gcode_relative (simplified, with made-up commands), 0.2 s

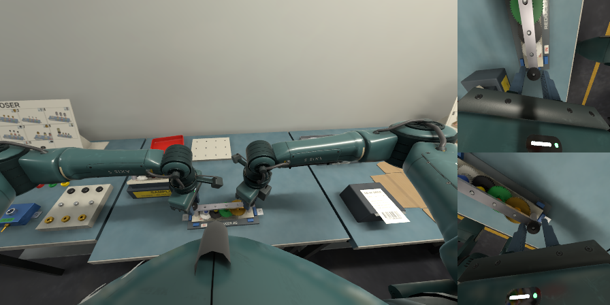R 349 -94 82, 0 0 -100, 70 -71 0, 32. L 347 90 83, 0 0 -100, -95 33 0, 32. Base. Camera 111 -6 543, 71 -5 -70, -7 -100 0

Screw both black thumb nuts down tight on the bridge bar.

T1 G91 G1 X0.5 Y-0.3 Z0.3 A-0.1 B-0.1 C0.6 S32.2
